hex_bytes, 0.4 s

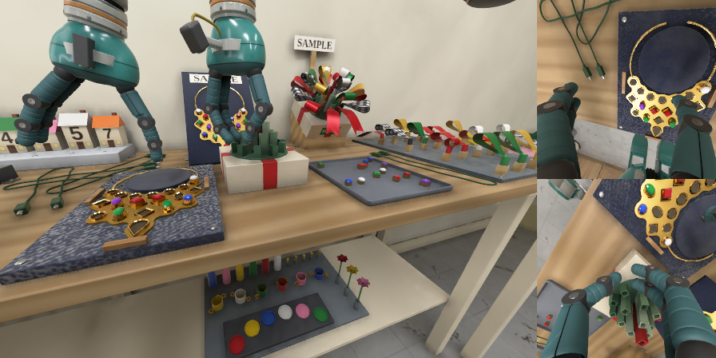R -47 52 317, 0 100 0, -89 -1 46, 13, tips 0 -16 145, 12 14 146, -12 14 146. L -252 61 284, -25 97 -7, 92 26 29, 126, tips 0 75 145, 12 -74 147, -12 -74 147. Base. Head -16 23. Camera 1010, 0 38 92, 100 0 0

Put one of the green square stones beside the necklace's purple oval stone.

4D64CD7C77EE7F67E6E6A8008008008008008008008008007FDA39805800800800000800800800800800800800800800800800800800800
